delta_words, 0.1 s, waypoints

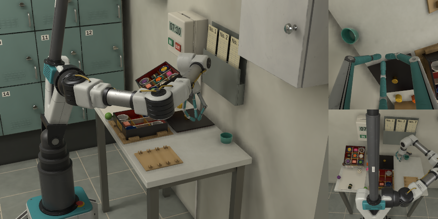R 149 957 1932, 17 98 11, -83 9 54, 13, tips 0 -13 199, 11 7 199, -11 6 200. Base. Camera 1047, 0 43 90, 100 0 0

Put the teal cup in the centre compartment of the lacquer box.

R right 47 down 1 near 14 tipright 1 close 1t500501500i500500500m500500500 B500500500
